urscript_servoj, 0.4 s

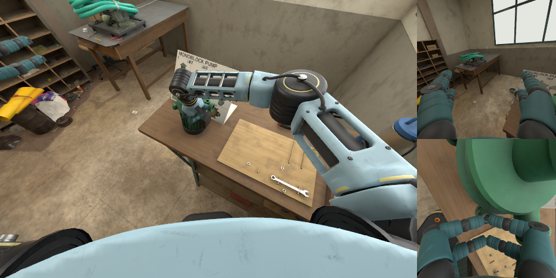R joints 88 1 -102 66 -105 81 -61, 555 12 194, 26 -16 -95, 60 -75 29, 3, tips 19 -10 109, 19 10 110, -19 6 109, -19 -7 109. L joints -7 48 47 137 -128 60 -83, 477 426 527, 100 4 -7, 3 -99 -14, 112, tips 19 66 131, 19 -66 131, -19 -66 131, -19 66 131. Torso joints 768. Base. Camera 122 -3 674, 53 -4 -84, -8 -100 0
servoj([1.5435, 0.0147, -1.7768, 1.1530, -1.8240, 1.4157, -1.0697]) # right
rq_move(247) # right
set_thumb([0.019, -0.010, 0.109]) # right
set_index([0.019, 0.010, 0.110]) # right
set_middle([-0.019, 0.006, 0.109]) # right
set_ring([-0.019, -0.007, 0.109]) # right
servoj([-0.1284, 0.8291, 0.8237, 2.3933, -2.2289, 1.0429, -1.4468]) # left
rq_move(0) # left
set_thumb([0.019, 0.066, 0.131]) # left
set_index([0.019, -0.066, 0.131]) # left
set_middle([-0.019, -0.066, 0.131]) # left
set_ring([-0.019, 0.066, 0.131]) # left
set_torso([0.768])
set_base([0.000, 0.000, 0.0000])

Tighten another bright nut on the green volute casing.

servoj([1.5162, -0.0092, -1.7505, 1.1374, -1.8597, 1.4326, -0.5417]) # right
rq_move(255) # right
set_thumb([0.019, 0.006, 0.093]) # right
set_index([0.019, -0.014, 0.082]) # right
set_middle([-0.019, -0.015, 0.084]) # right
set_ring([-0.019, 0.015, 0.085]) # right
servoj([-0.1280, 0.8299, 0.8227, 2.3925, -2.2294, 1.0427, -1.4463]) # left
set_base([0.000, 0.000, 0.0003])
